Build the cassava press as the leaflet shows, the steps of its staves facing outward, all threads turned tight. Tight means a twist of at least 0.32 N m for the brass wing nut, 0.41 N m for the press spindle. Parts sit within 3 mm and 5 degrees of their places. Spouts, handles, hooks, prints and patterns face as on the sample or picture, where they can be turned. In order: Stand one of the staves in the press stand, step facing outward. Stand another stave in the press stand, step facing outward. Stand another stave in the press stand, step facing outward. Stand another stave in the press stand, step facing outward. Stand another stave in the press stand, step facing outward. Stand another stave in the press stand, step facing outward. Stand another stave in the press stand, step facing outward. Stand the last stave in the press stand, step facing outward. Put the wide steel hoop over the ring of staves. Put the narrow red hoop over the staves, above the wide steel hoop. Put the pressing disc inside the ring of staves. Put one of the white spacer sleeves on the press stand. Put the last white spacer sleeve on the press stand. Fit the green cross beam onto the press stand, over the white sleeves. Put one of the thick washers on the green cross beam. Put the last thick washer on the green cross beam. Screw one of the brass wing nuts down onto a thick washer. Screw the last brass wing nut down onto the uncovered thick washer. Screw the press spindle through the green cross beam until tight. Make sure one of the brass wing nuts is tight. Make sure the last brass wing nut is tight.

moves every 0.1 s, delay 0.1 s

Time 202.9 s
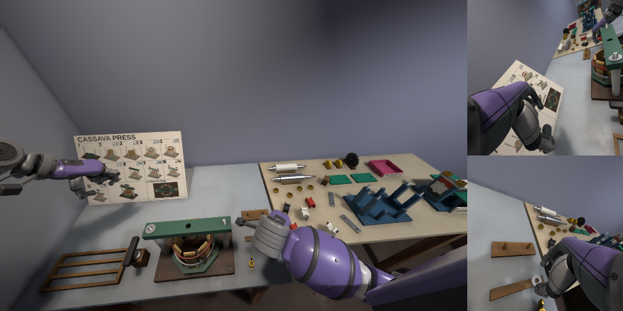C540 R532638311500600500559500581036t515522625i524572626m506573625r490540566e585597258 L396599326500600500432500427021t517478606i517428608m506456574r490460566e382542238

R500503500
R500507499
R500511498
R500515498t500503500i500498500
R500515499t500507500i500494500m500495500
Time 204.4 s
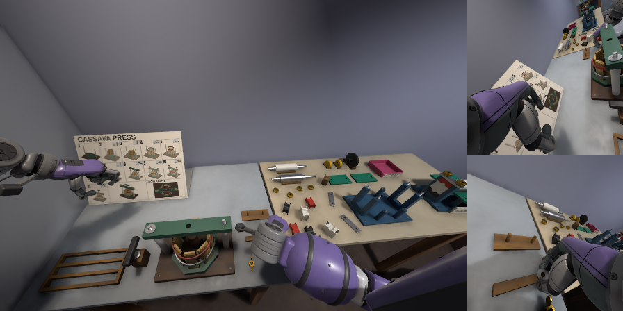C540 R532645311500600500559500581024t514529625i524565626m506571625r490540564e585597256 L396599326500600500432500427021t517478606i517428608m506456574r490460566e382542238

R496481503500495500500
R490472509500488500500i499497499e504494517
R483470514500478500500e507489524
R477473517500468500500e511484526
R475475519500462500500
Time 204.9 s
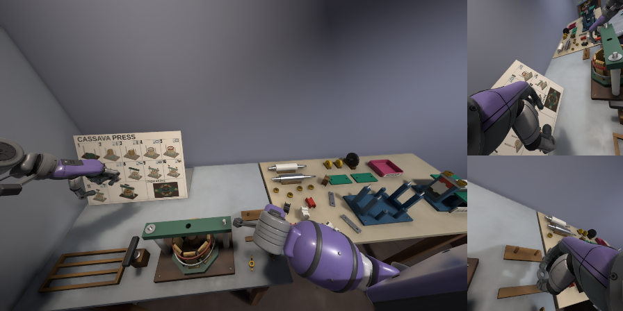C540 R525632316500600500531499595022t515530624i524565626m506568625r490540563e588593265 L396599326500600500432500427021t517478606i517428608m506456574r490460566e382542237

R474476519500460500500
R474475517500460501500
R473474513499461501500
R473472507500461501500
R474471501500460501500
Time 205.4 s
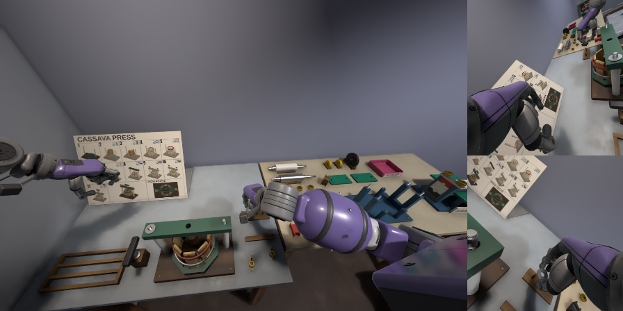C540 R511618323500600500460500591022t515530624i524565626m506568625r490540563e592582278 L396599326500600500432500427021t517478606i517428608m506456574r490460566e382542237

R475470493500459501500
R478471486500461501500
R480472479499460501500
R482474475499460500500
R484475473499461501500
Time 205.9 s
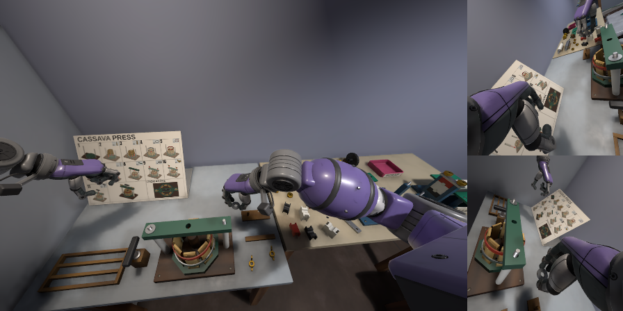C540 R500603315500600500408500540022t515530624i524565626m506568625r490540563e593571289 L396599326500600500432500427021t517478606i517428608m506456574r490460566e382542237

R484475471499461501500
R485479472499467501500
R487485476499478500500
R490495483499488500500
R496506492499495500500
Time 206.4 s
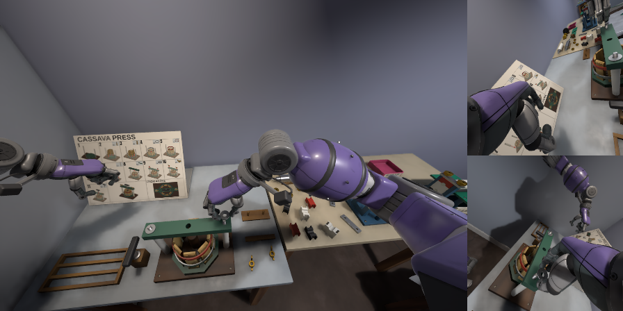C540 R493594302500600500400500491022t515530624i524565626m506568625r490540563e586569296 L396599326500600500432500427021t517478606i517428608m506456574r490460566e382542237

R499510499
hold
R500501500
hold
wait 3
R501502501
